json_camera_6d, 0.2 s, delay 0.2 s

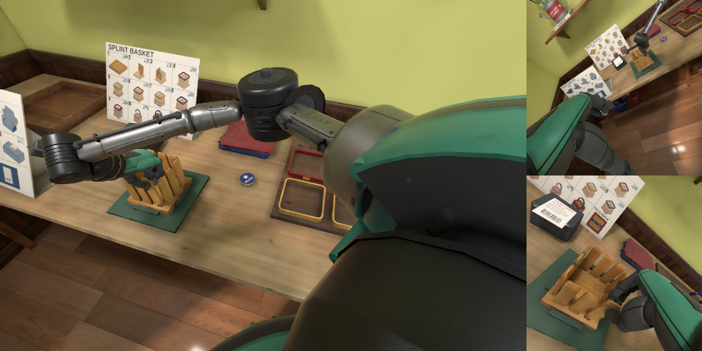R -291 20 556, -2 64 77, 30 -73 62, 3, tips 16 39 124, 24 57 126, 7 57 125, -10 43 56, -22 42 51. L -564 152 -65, -5 69 73, -9 72 -69, 96, tips 15 12 123, 21 -106 124, 4 -106 125, -13 -107 122, -28 -104 102. Base. Head -44 45. Camera 567, 4 -68 -73
{"right": {"position": [-0.291, 0.020, 0.556], "rotation": [-0.953, -0.243, 0.181, 0.302, -0.726, 0.618], "gripper": 0.003, "thumb": [0.016, 0.039, 0.124], "index": [0.024, 0.057, 0.126], "middle": [0.007, 0.057, 0.125], "ring": [-0.010, 0.043, 0.056], "little": [-0.022, 0.042, 0.051]}, "left": {"position": [-0.564, 0.152, -0.065], "rotation": [0.995, 0.097, -0.025, -0.088, 0.721, -0.688], "gripper": 0.096, "thumb": [0.015, 0.012, 0.123], "index": [0.021, -0.106, 0.124], "middle": [0.004, -0.106, 0.125], "ring": [-0.013, -0.107, 0.122], "little": [-0.028, -0.104, 0.102]}, "base": [0.000, 0.000, 0.000], "head": [-0.765, 0.778]}

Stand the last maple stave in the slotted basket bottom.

{"right": {"position": [-0.291, 0.028, 0.564], "rotation": [-0.955, -0.252, 0.159, 0.295, -0.717, 0.632], "gripper": 0.000, "thumb": [0.018, 0.057, 0.118], "index": [0.022, 0.047, 0.122], "middle": [0.006, 0.049, 0.122], "ring": [-0.010, 0.044, 0.055], "little": [-0.022, 0.042, 0.051]}, "left": {"position": [-0.564, 0.152, -0.065], "rotation": [0.995, 0.097, -0.025, -0.088, 0.721, -0.688], "gripper": 0.096, "thumb": [0.015, 0.012, 0.123], "index": [0.021, -0.106, 0.124], "middle": [0.004, -0.106, 0.125], "ring": [-0.013, -0.107, 0.122], "little": [-0.028, -0.104, 0.102]}, "base": [0.000, 0.000, 0.000], "head": [-0.765, 0.778]}
